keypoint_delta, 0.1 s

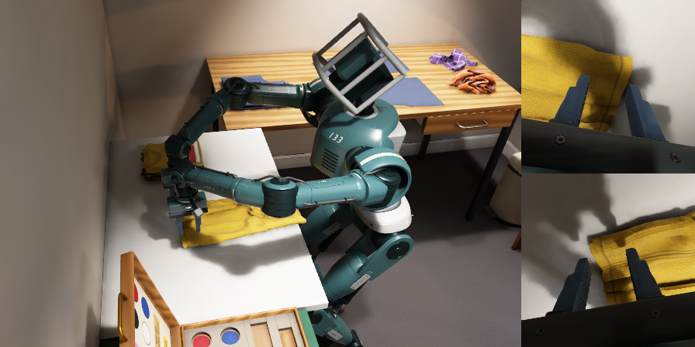R -217 1040 1149, -1 100 -2, 96 2 29, 40. L -178 1041 1022, 1 100 -1, -96 1 -28, 42. Base. Camera 1100, 2 63 78, 100 -4 0

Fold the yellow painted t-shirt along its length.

R503518498499499499499500499 L500517498500501500500501500 B500500500
